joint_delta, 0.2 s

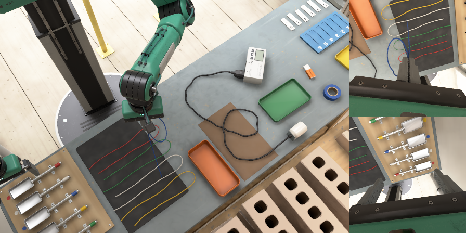R joints 20 42 -33 111 47 -101 38, 487 -296 253, 0 0 -100, 0 -100 0, 110. L joints 23 18 -38 107 28 -106 25, 513 113 256, 10 -5 -99, -33 -94 1, 2. Torso joints 945. Base. Camera 947 32 1252, -38 16 -91, 46 89 -4

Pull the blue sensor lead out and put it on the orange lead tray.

L496501537511489464567498 B500500500
